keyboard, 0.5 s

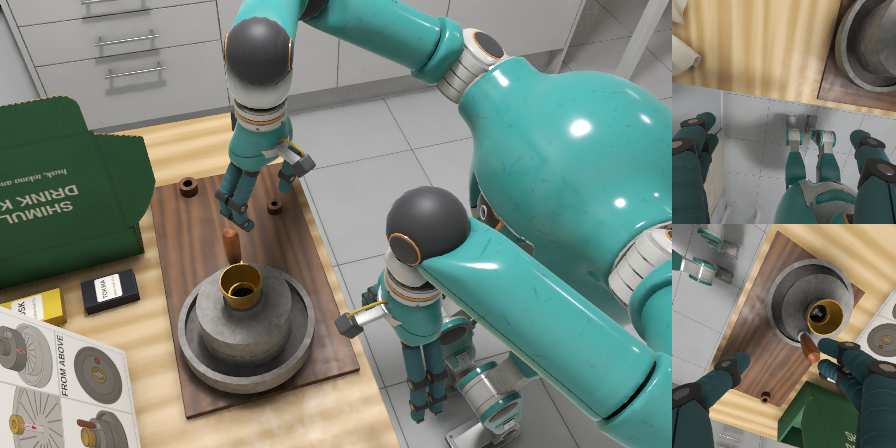R -76 617 541, -4 100 -1, -64 -3 -77, 66, tips 0 -42 146, 12 41 147, -12 41 147. L 94 642 331, 0 100 0, -40 0 91, 126, tips 0 75 145, 12 -74 147, -12 -74 147. Base. Camera 877, 3 77 63, 100 -4 0

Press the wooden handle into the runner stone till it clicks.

R> d18 r1 w6 z4
